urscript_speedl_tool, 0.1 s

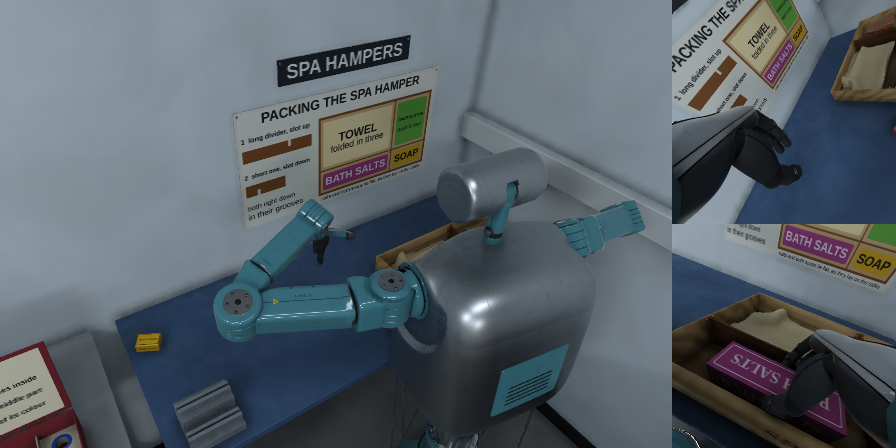R 457 1140 1213, -35 91 -24, -56 0 83, 32, tips 15 14 124, 15 78 126, 6 44 63. L -24 867 1018, 0 100 -1, 6 -1 -100, 30, tips 15 -24 124, 21 -69 125, 4 -69 125. Base. Camera 1200, 1 60 80, 100 -2 0

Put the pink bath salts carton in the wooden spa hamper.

speedl(in_tool([0.000, 0.000, 0.000, 0.00, 0.00, 0.00]), a=5) # right
rq_move(164) # right
set_thumb([0.002, -0.051, 0.005]) # right
set_index([-0.001, 0.042, 0.006]) # right
set_middle([0.000, 0.000, 0.000]) # right
speedl(in_tool([0.000, 0.000, 0.000, 0.00, 0.00, 0.00]), a=5) # left
rq_move(174) # left
set_thumb([0.000, 0.000, 0.000]) # left
set_index([0.000, 0.000, 0.000]) # left
set_middle([0.000, 0.000, 0.000]) # left
set_base([0.000, 0.000, 0.00])
